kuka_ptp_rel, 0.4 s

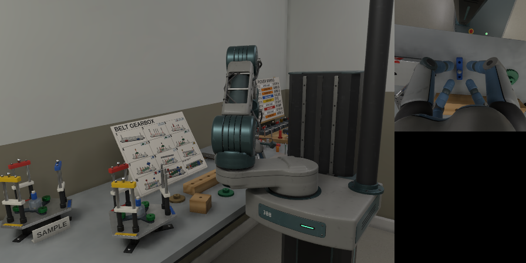R joints 45 109 33 105 0 42 -116, -172 -290 43, 1 0 -100, 79 -61 1, 46, tips 0 -32 158, 32 0 158, 0 33 158, -32 0 157. Torso joints 585. Base. Camera 853 358 492, -72 -66 -22, -67 75 -4

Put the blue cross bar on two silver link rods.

PTP_REL {A1 0.28, A2 -0.27, A3 3.10, A4 -0.07, A5 0.02, A6 -3.02, A7 -0.04}
GRIP(46.1)
